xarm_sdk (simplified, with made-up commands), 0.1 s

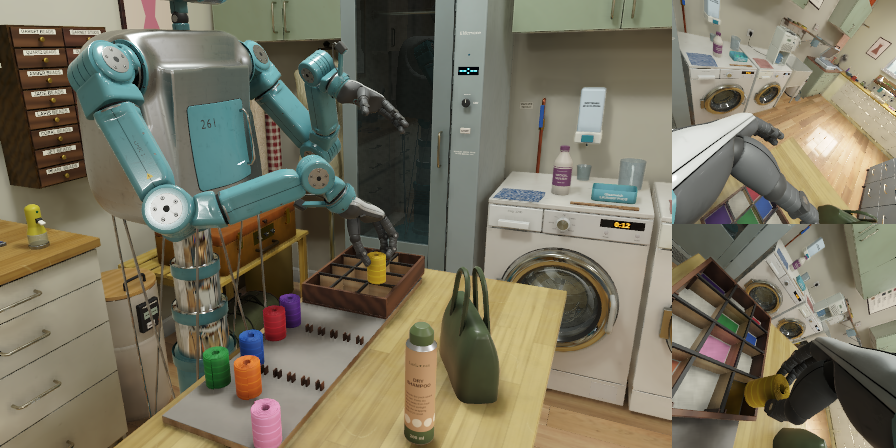R 521 -28 135, 31 -10 -95, 45 89 5, 33, tips 15 22 124, 21 70 125, 4 70 125. L 464 164 394, 67 -59 -45, -48 -81 35, 96, tips 15 12 123, 21 -106 124, 4 -106 125. Base. Camera 922 -1004 551, -43 85 -31, 90 44 -2
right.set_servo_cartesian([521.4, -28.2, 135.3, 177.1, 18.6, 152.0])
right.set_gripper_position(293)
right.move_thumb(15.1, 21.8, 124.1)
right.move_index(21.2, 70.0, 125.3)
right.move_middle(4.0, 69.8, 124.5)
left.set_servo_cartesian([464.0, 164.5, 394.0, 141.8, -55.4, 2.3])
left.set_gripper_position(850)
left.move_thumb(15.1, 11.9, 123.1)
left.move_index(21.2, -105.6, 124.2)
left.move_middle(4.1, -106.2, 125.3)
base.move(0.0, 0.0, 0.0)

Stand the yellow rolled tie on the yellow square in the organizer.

right.set_servo_cartesian([520.4, -28.1, 123.3, 177.0, 18.5, 152.0])
right.set_gripper_position(165)
right.move_thumb(16.2, 35.3, 121.5)
right.move_index(20.9, 61.0, 123.1)
right.move_middle(4.1, 65.8, 123.2)
left.set_servo_cartesian([463.9, 164.8, 394.1, 141.8, -55.4, 2.3])
base.move(0.0, -0.1, 0.0)
